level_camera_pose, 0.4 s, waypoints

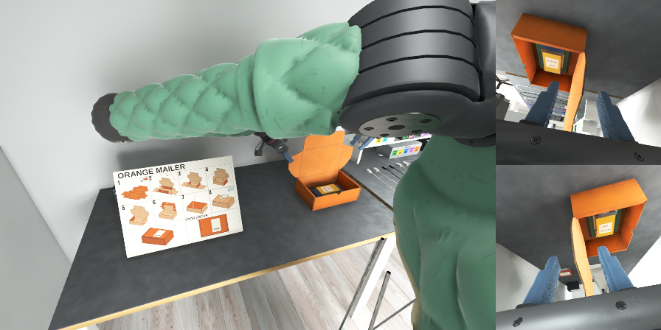R 532 494 1018, -59 78 -20, 32 0 -95, 50. L 176 494 896, 59 78 20, -32 0 95, 50. Base. Camera 700, 0 51 86, 100 -1 0
R633624505441578480532500405050 L544624474559578520468500595050 B500500500

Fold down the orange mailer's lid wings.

R627632504442578478533498405022 L549632477560578519466503594023
